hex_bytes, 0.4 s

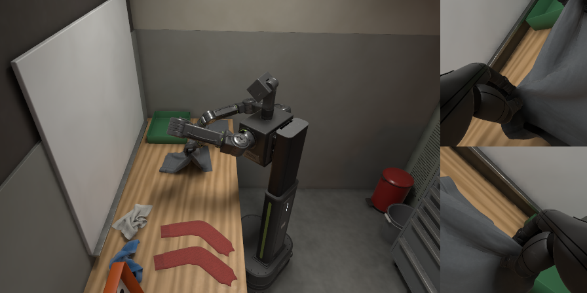R -170 1122 1628, -16 99 0, -99 -16 3, 4, tips 13 26 104, 19 43 106, 3 43 107, -11 38 102, -23 40 92. L -163 1121 1450, -16 99 0, 92 15 -36, 0, tips 17 -43 100, 18 -54 106, 5 -49 105, -11 -43 103, -24 -45 92. Base. Camera 1254, 1 59 81, 100 -2 0

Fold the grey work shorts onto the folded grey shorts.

80584C62E800800800FED8008008008008008008008008008008008008008008007E27BC636800800800FFF800800800800800800800800800800800800800800800800800800
